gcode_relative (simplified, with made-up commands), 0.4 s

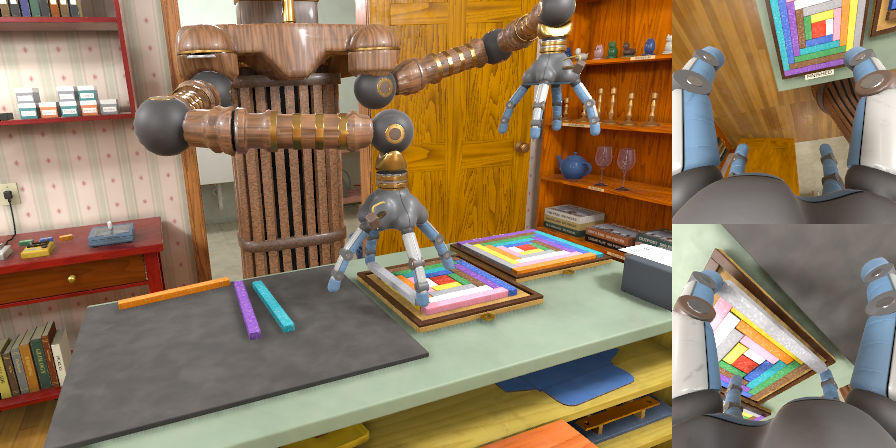R 661 27 55, 0 0 -100, -100 -4 0, 195, tips 0 -111 179, 126 0 171, 0 111 178, -126 0 171. L 465 553 297, 0 0 -100, 57 -82 0, 195, tips 0 110 179, 110 0 179, 0 -110 179, -110 0 179. Camera 1461 -349 418, -91 30 -27, 32 95 -4

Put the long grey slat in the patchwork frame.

T1 G91 G1 X-0.6 Y-1.5 Z-6.9 A0.0 B0.0 C0.0 S186.5
T1 M100 (index) 10.7 0.0 -7.9
T1 M100 (ring) -11.6 0.0 -8.1
